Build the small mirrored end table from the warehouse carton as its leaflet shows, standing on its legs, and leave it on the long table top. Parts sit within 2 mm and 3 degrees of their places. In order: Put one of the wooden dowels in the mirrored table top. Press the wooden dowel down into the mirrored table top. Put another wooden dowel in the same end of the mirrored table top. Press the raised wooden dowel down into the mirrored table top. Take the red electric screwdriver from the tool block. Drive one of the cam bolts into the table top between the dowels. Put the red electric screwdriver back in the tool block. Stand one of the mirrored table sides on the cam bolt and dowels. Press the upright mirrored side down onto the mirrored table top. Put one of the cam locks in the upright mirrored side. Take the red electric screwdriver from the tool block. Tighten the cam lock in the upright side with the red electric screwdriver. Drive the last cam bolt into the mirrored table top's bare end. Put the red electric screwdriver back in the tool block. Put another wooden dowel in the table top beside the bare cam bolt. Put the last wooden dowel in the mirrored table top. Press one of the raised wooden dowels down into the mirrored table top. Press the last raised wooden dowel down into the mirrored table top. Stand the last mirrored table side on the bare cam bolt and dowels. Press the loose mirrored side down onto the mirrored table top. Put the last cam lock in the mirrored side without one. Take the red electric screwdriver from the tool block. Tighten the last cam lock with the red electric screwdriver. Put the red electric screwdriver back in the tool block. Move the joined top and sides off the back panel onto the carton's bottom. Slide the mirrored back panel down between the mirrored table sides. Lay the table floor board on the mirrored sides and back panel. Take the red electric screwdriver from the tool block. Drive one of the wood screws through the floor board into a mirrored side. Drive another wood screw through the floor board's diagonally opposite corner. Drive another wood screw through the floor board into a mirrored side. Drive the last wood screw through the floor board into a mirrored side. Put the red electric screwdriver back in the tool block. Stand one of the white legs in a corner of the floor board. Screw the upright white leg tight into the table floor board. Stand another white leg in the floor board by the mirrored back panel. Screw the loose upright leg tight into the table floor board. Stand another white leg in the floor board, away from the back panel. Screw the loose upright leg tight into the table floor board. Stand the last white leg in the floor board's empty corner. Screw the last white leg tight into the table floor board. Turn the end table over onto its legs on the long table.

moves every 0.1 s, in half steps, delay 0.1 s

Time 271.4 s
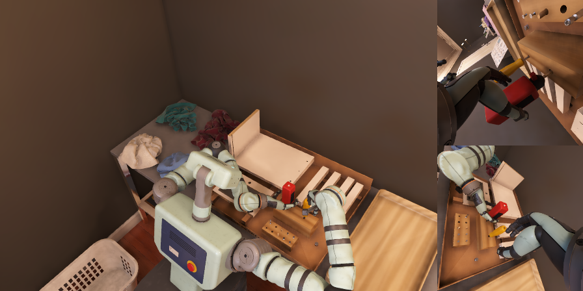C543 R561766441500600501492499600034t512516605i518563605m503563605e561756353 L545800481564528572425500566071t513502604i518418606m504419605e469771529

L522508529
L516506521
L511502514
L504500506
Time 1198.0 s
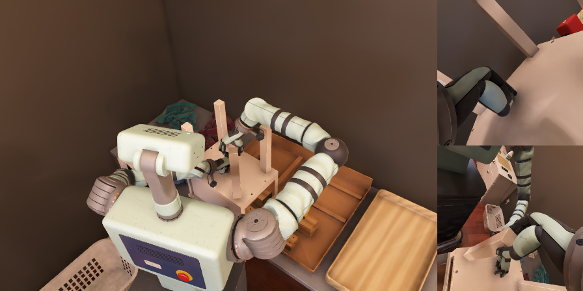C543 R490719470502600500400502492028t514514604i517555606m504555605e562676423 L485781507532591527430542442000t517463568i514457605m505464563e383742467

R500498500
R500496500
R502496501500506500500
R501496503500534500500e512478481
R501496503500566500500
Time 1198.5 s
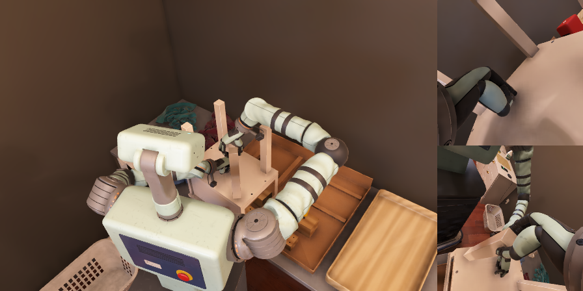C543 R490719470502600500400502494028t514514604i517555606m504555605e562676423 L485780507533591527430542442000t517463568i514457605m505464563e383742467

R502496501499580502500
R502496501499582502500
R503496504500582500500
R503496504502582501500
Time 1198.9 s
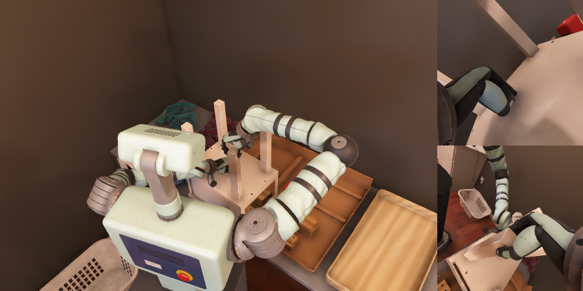C543 R490719471502600498412503547028t514514604i517555606m504555605e565666415 L485780507532591527430542442000t517463568i514457605m505464563e383742467

R502496501502582501500
R502496501500582500500
R502496501501584498500
R504496502501578498500
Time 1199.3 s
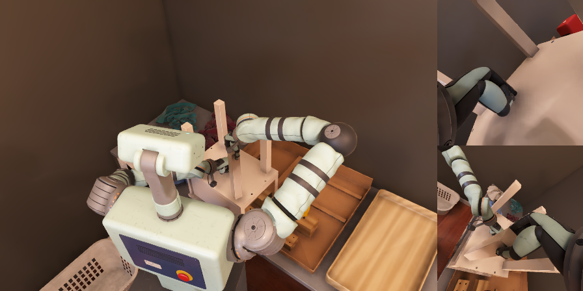C543 R491719471500600497456502590028t514514604i517555606m504555605e559651412 L485780507532591527430542442000t517463568i514457605m505464563e383742467

R501496503503548499500e459464506
hold
R502498501
R504500500498500499500
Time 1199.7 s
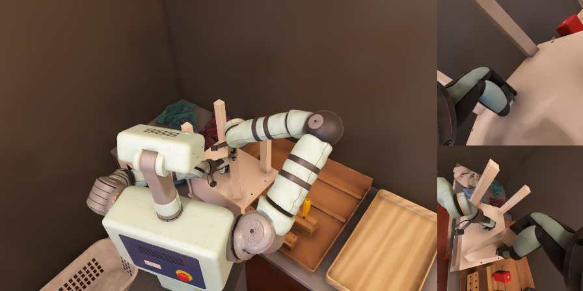C543 R491719471499600498492502600028t514514604i517555606m504555605e551644413 L485781507533591527430542442000t517463568i514457605m505464563e383742467

R502502501
R500504500500496500500t501526493m500491497
R500504500500472500500
R500504500500444500500
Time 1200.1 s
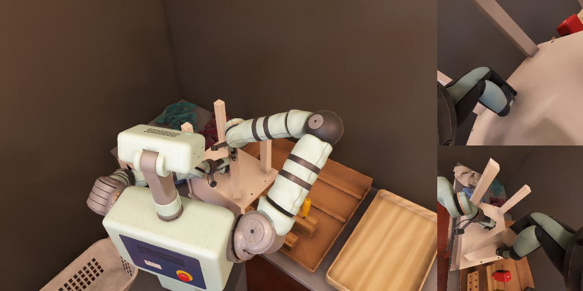C543 R491719471500600498491502600028t514514604i517555606m504555605e551644413 L485781507532591527430542442000t517463568i514457605m505464563e383742467

R500504500500432500500
R501504503500430500500 Li500501499
R499504502499430502500 Li500501499
R499504502499430502500
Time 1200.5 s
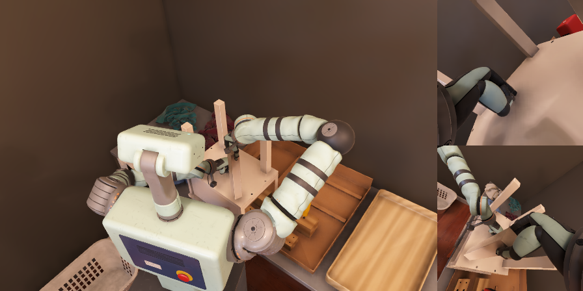C543 R490719471501600498447502585028t514514604i517555606m504555605e560652412 L485781507532591527430542442000t517463568i514457605m505464563e383742467

R500504500499428502500 Li500501499
R500504500500428500500
R498504499500430500500 Li500501499
R498504499499430502500
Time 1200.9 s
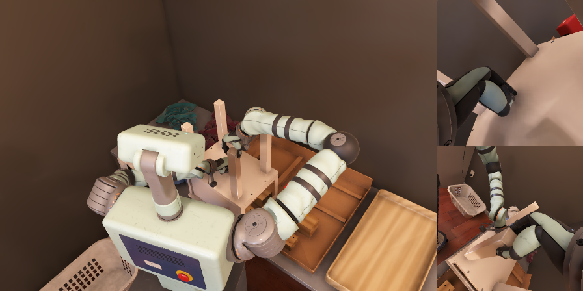C543 R490719471502600499411503546028t514514604i517555606m504555605e564665415 L485781507532591527430542442000t517463568i514457605m505464563e383742467

R498504499499430502500
R498504499499434502500
R500504500500458500500e485518522
hold
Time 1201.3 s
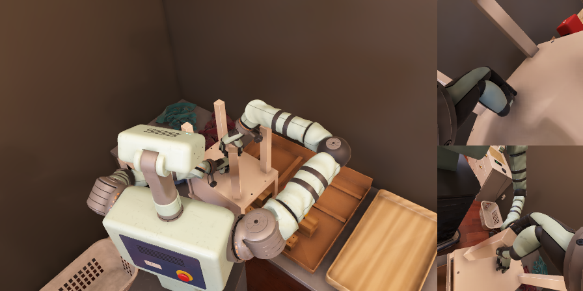C543 R490719470502600500400502497028t514514604i517555606m504555605e562675422 L485781507532591527430542442000t517463568i514457605m505464563e383742467

hold
hold
hold
Rt500526493i500486496
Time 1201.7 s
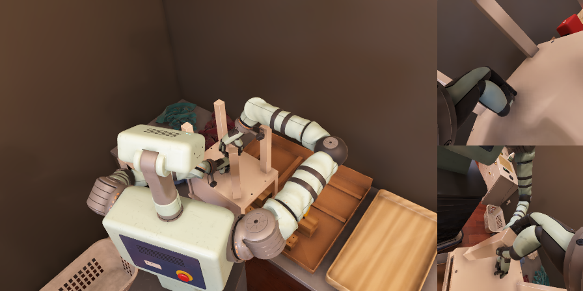C543 R490719470502600500401502490028t514514604i517555606m504555605e561675423 L485781507532591527430542442000t517463568i514457605m505464563e383742467

hold
hold
R502502501
R502500501
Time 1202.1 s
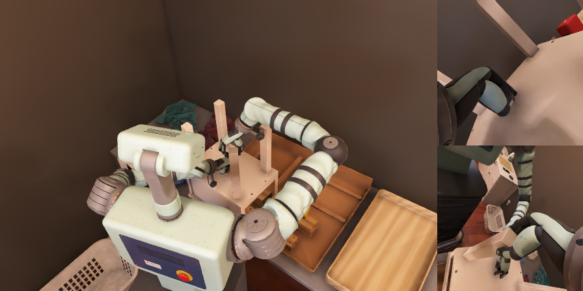C543 R490719470502600500401502490028t513514604i518555606m504555605e561675423 L485781507532591527430542442000t517463568i514457605m505464563e383742467

R502498501
R500496500500506500500
R501496503500534500500
R503496504500566500500e519464467
R502496501500580500500
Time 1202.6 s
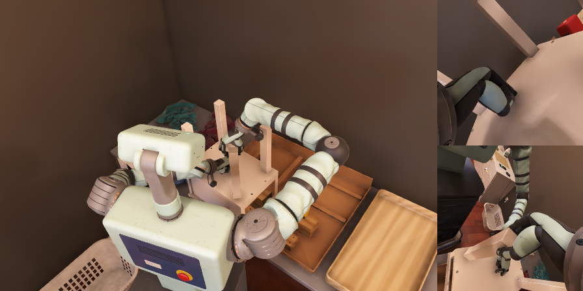C543 R490719471503600500400503509028t512515604i518555606m504556606e564671419 L485780507533591527430542442000t517463568i514458605m505464563e383742467

R503496499500584500500
R502498501500584500500
R502496501500578500500
R502496501502548501500e481448484
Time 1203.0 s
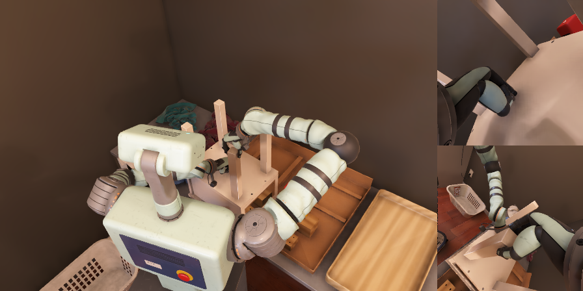C543 R491719471502600498420503560028t512515604i518555606m504556606e564661414 L485780507532591527430542442000t517463568i514457605m505464563e383742467

R500496500502516501500
Li500500499
Rt503526493m500490496
hold
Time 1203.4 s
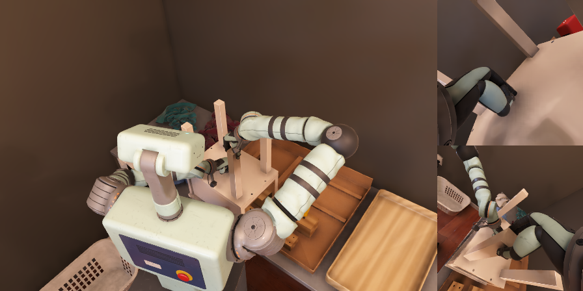C543 R491719471501600498434502575028t512515604i518555606m504556606e562654411 L485780507533591527430542442000t517463568i514457605m505464563e383742467

hold
R499500502
R497502501
R497504501498500499500
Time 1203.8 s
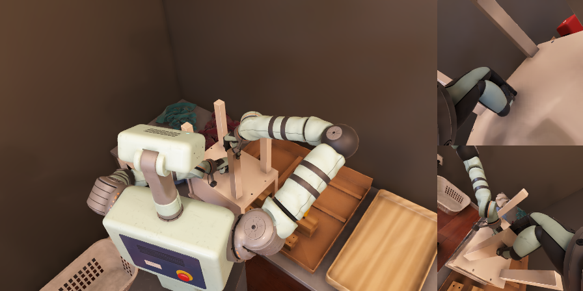C543 R491719471501600499434502575028t512515604i518555606m503556606e561654412 L485780507532591527430542442000t517463568i514457605m505464563e383742467

R500506500498498499500
R500504500500486500500
R500504500500472500500
R502504501500466500500 Li500501499
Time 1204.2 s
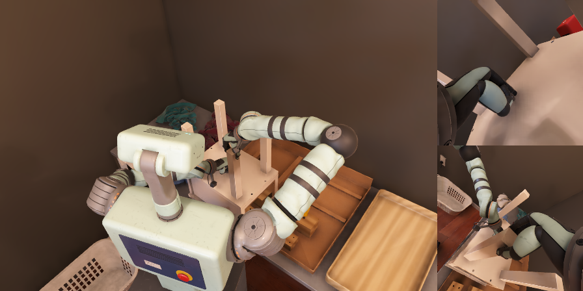C543 R490719471501600498431502572028t513515604i518555606m503555605e562655412 L485781507532591527430542442000t517463568i514457605m505464563e383742467

R502504501497468501500
R502504501497480501500
R502504501500498500500
R501506503501536498500
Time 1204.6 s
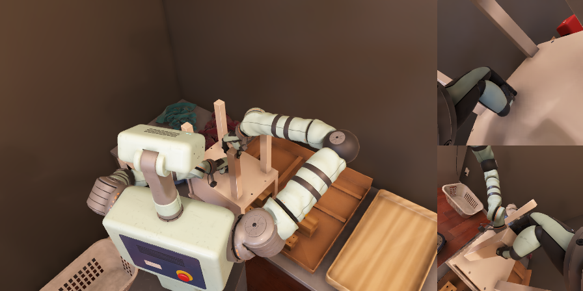C543 R490719471501600498417502556028t513515604i518555606m503555605e564661414 L485781507532591527430542442000t517463568i514457605m505464563e383742467

R501506503500570500500
R502504501500584500500
R504504500500586500500
R504506502500586500500
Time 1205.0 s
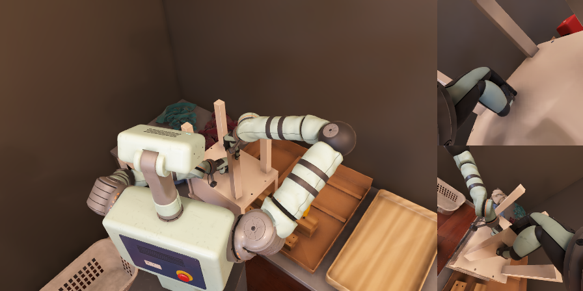C543 R490719471501600498448502586028t513515604i518555606m503555605e558650412 L485781507532591527430542442000t517463568i514457605m505464563e383742467

R505506503501588498500 Li500501499
R505506503501588498500e411446518 Li500501499
R504506500501588498500 Li500501499
R504504500501588498500 Li500501499
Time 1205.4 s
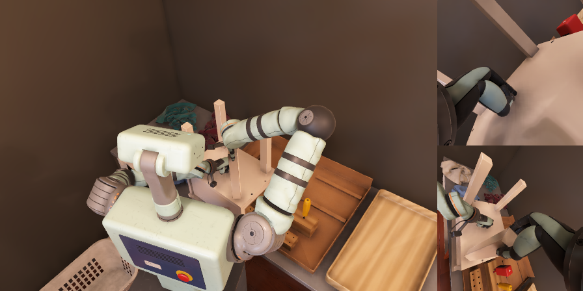C543 R491719471499600498511502599028t513515604i518555606m503555605e543638414 L485781507532591527430542442000t517463568i514457605m505464563e383742467

R504504500501588498500
R504506500499588497500t503526492
R503506499499588497500
R504506497501588498500 Li500502499
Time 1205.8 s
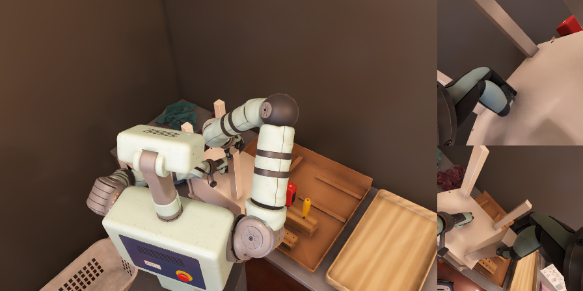C543 R492719471498600499570502571028t513515604i518555606m503555605e521630416 L485781507532591527430542442000t517463568i514457605m505464563e383742467

R504504497501582498500
R503504499500550500500
R502504501500518500500
R504500502
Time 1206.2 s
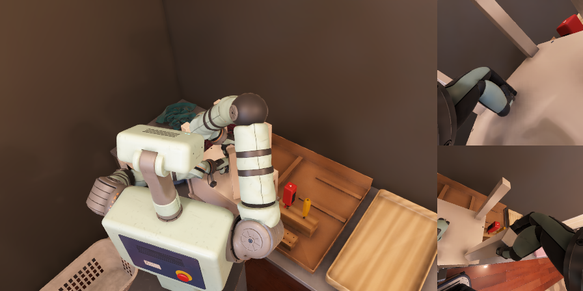C543 R492719471498600501597501524028t514515604i518556606m503555605e505630418 L485781507533591527430542443000t517463568i514457605m505464563e383742467

R502498501
R502494501
R502490501
R502490501
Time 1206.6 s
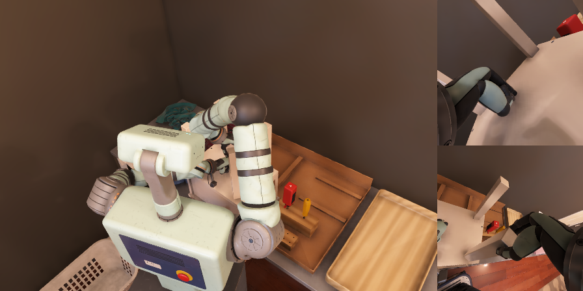C543 R492719471499600501597501523028t514515604i518556606m503555605e504630418 L485780507533591527430542442000t517463568i514457605m505464563e383742467

hold
R501490498
R501490498
Li500501499
hold
hold
R501496498
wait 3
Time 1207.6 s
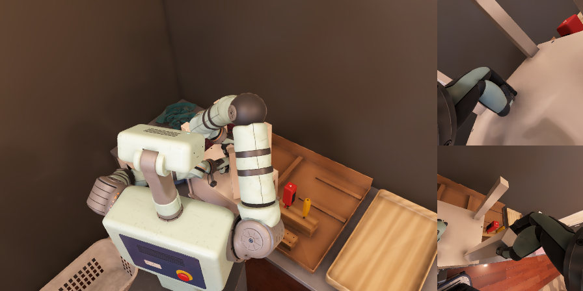C543 R492719471499600501597501523028t514515604i518556606m503556606e504630417 L485780507533591527430542442000t517463568i514457605m505464563e383742467

R500496500 Li500501499
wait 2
R503496499 Li500501499
Li500501499
R500496500 Li500501499
hold
Li500500499
hold
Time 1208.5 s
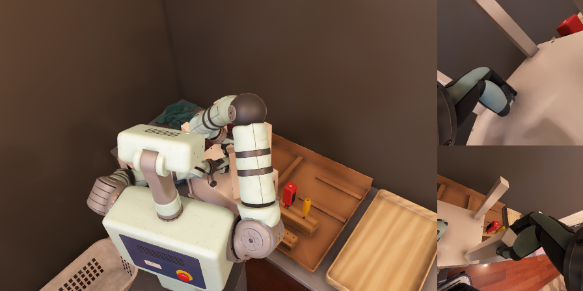C543 R492719471499600501597501523028t514515604i518556606m503556606e504630418 L485780507533591527430542442000t517463568i514457605m505464563e383742467

R503498499t501516497i500490497m500494498
Rt500503500i500498500m500499500
Rt500499500i500501500m500501500
R500498500t500499500i500502500m500502500
Rt500499500i500502500m500502500 Li500501499
Rt500498500i500503500m500503500
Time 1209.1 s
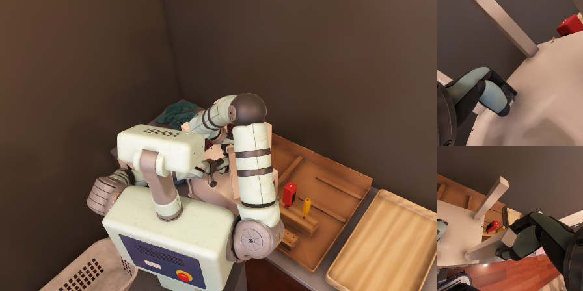C543 R492719470499600501597501523033t514512604i518558606m503558606e504630418 L485781507533591527430542442000t517463568i514457605m505464563e383742467

R502498501t500494499i500509499m500509499
Rt500491500i500514499m500513500
Rt499487500i500517499m500516500
Ri500514500m500514500
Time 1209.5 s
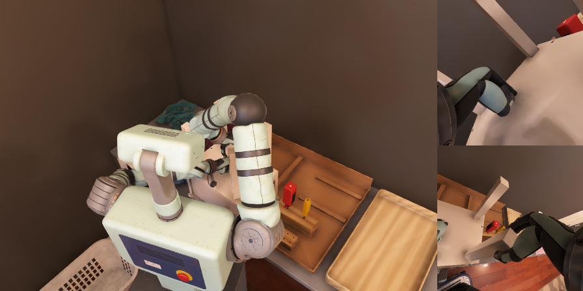C543 R492719470499600501597501523055t513504604i518572606m503570606e504630418 L485781507533591527430542442000t517463568i514457605m505464563e383742467

Rt499495500
Rt500499500
Rt500501500i500500499
hold
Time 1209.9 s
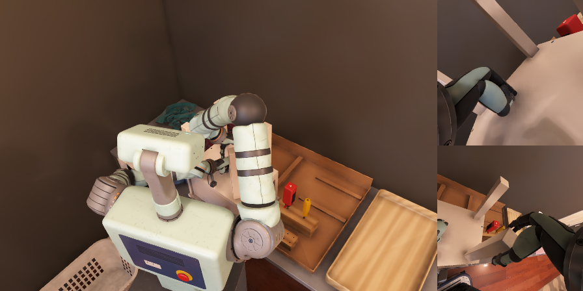C543 R492719470499600501597501523068t513499604i518579605m503579605e504630418 L485781507533591527430542442000t517463568i514457605m505464563e383742467

hold
R500496500498500499500
R498496499498498499500
R499500497498494499500
R499500497500478500500
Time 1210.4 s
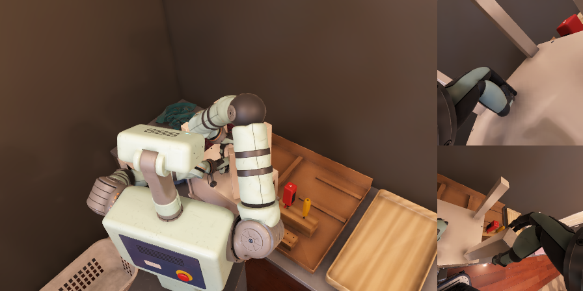C543 R491719470500600500597501525067t513499604i518579605m503579605e504630417 L485781507533591527430542442000t517463568i514457605m505464563e383742467

R500500500500442500500
R502498501500412500500
R503498499500398500500
R503498499501394503500
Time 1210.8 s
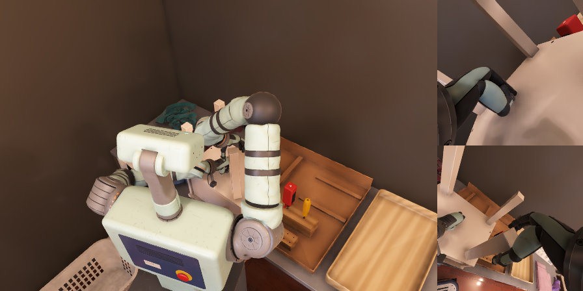C543 R491719470500600499574500568067t513499604i518579605m503579605e514628416 L485781507533591527430542443000t517463568i514457605m505464563e383742467

R503500499501394503500
R504500502499394502500
R504498502499394502500
R502498501501394503500
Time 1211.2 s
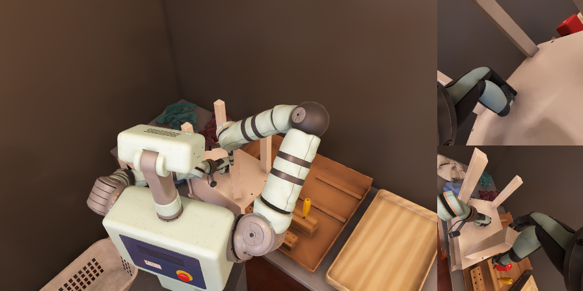C543 R491719470501600499501501600067t513499604i518579605m503579605e541636413 L485780507532591527430542442000t517463568i514457605m505464563e383742467

R502498501501396503500e590578485
R501498503499398502500e584606502
R503500504499396502500
R503500504498394504500
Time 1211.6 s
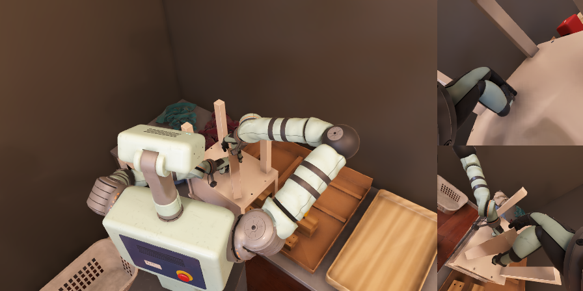C543 R491719470502600500430501571067t513499604i518579605m503579605e562654411 L485780507532591527430542442000t517463568i514457605m505464563e383742467

R499498502498394504500
R499498502498396504500
R498498499498408504500
R498498499498430504500
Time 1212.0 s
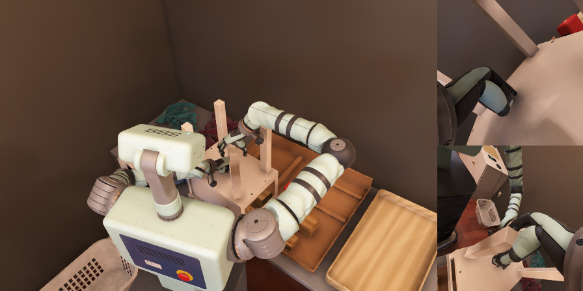C543 R491719470501600501400501501067t513499604i518579605m503579605e565673419 L485780507532591527430542442000t517463568i514458605m505464563e383742467

R498500499497462501500
R498498499498488499500
R500498500
hold
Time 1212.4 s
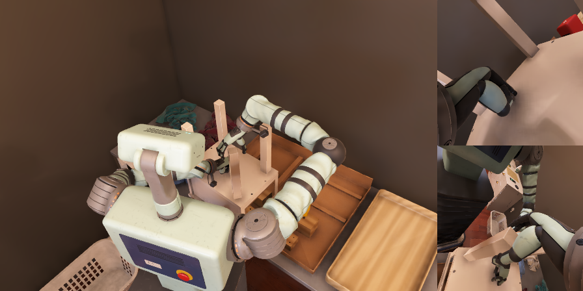C543 R491719470500600500403500477067t513499604i518579605m503579605e561677424 L485780507533591527430542442000t517463568i514457605m505464563e383742467

hold
Rt500505501i500494501m500496500
Rt500506501i500493501m500495500
Rt500505500i500493500
Rm500495500
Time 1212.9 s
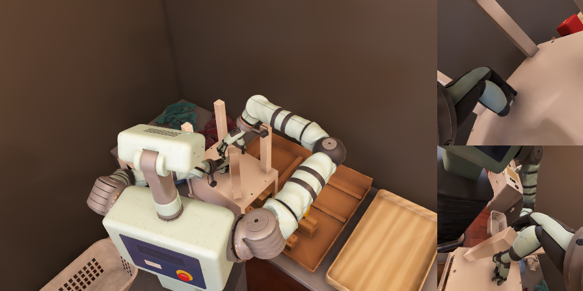C543 R491719470500600500403500477059t513504605i518574606m503576605e561677424 L485780507532591527430542442000t517463568i514457605m505464563e383742467

Rt500502500i500496500m500495500
Rt500504500i500495500m500495500
Rt500504500i500495500m500495500
Ri500495500m500495500
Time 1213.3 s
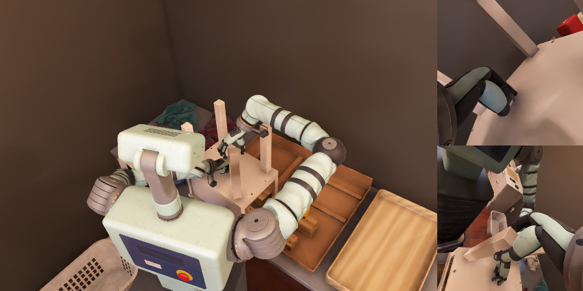C543 R491719470500600500403500477050t513507605i518568605m503570605e561677424 L485780507532591527430542442000t517463568i514457605m505464563e383742467

Rt500504500i500495500m500495500
Rt500504500i500495500m500495500 Li500500499
Rt500504500i500495500m500495500
Rt500504500i500495500m500495500
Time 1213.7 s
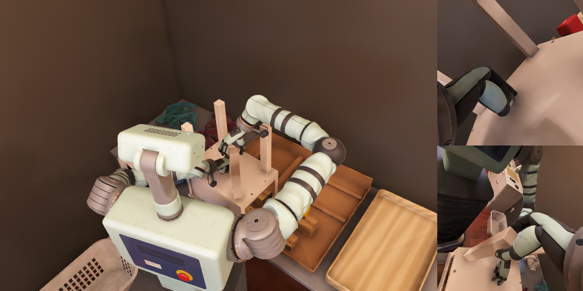C543 R491719470500600500403500477039t513511605i518562605m503564605e561677424 L485780507532591527430542442000t517463568i514457605m505464563e383742467

Rt500505500i500495500m500494500
Rt500505500i500495500m500494500
Rt500500499i499500500m500494500
Rt500503499i500498499m500499499
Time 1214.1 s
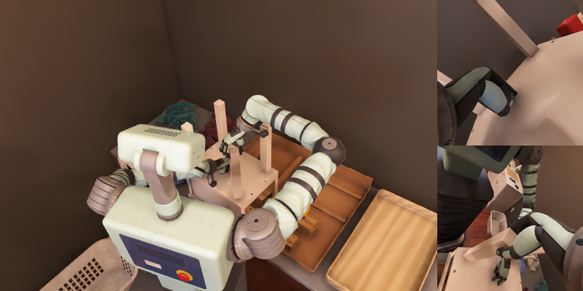C543 R491719470500600500403500477032t513514605i518558606m503557606e561677424 L485780507532591527430542442000t517463568i514457605m505464563e383742467

Rt501514497i499492498m500497498
Rt502525494i500486496m500494497
Rt502529492i499483495m501491497
Rt502527492
Rt502527492i499482494m501490497
hold
Li500499500
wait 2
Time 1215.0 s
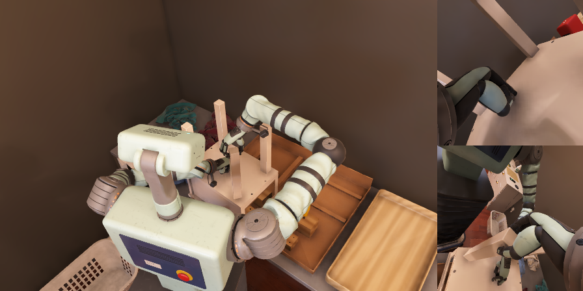C543 R491719470500600500403500477028t513516604i518557605m504557605e561677424 L485780507532591527430542442000t517463568i514457605m505464563e383742467

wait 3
R500498500500512500500
R500498500500552500500
R503498499500588500500e534458450
R503498499500602500500
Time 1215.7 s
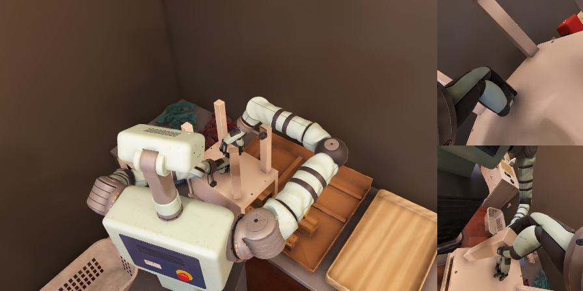C543 R491719470500600500400500494028t512516604i518557605m504557605e563676421 L485781507533591527430542442000t517463568i514457605m505464563e383742467

R501498498500602500500
R498498499500602500500
R498498499500602500500
R498498499502600501500
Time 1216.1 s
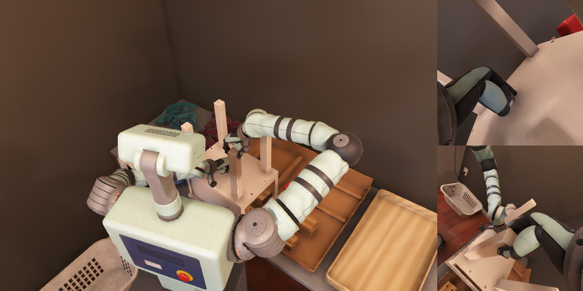C543 R491719470501600499424501566028t512516604i518557605m504557605e565660412 L485781507532591527430542442000t517463568i514457605m505464563e383742467

R500498500501600498500 Li500500499
R501498503501602498500t504527492
R501498503501604498500
R499498502501604498500
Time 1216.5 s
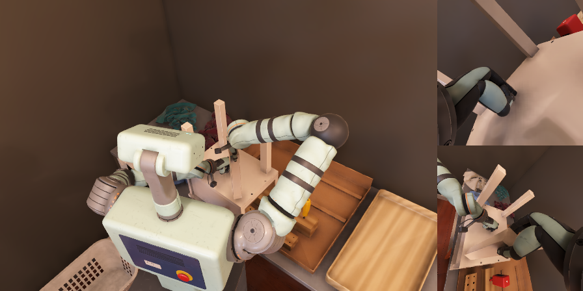C543 R491719470499600499491501600028t512516604i518557605m504557605e552643412 L485781507532591527430542442000t517463568i514457605m505464563e383742467

R499498502501604498500e368440519
R500498500499604497500
R500498500499604497500
R502498501499604497500
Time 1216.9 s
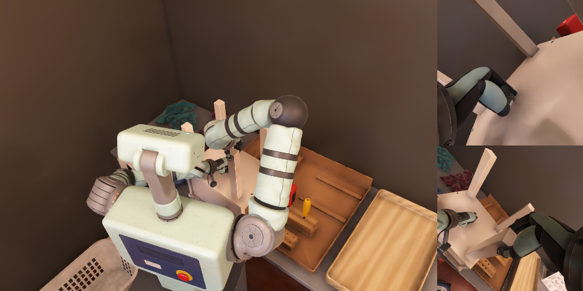C543 R491719470499600500564501577028t513516604i518557605m504557605e526631417 L485781507533591527430542442000t517463568i514457605m505464563e383742467

R502498501499594497500 Li500501499
R500498500499556497500
hold
hold
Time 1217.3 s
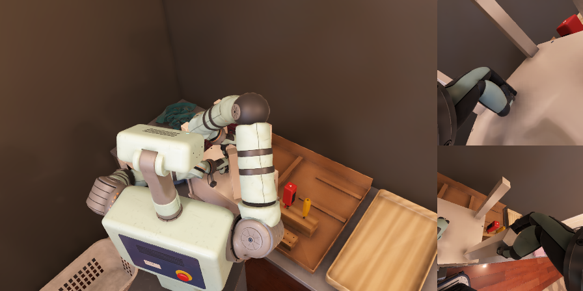C543 R491719470500600500597500524028t513516604i518557605m504557605e506630419 L485781507533591527430542443000t517463568i514457605m505464563e383742467

R503498499500500500500
hold
hold
Rt502520495i499487496m499493497
Rt501506499i500496499m500498499 Li501502499
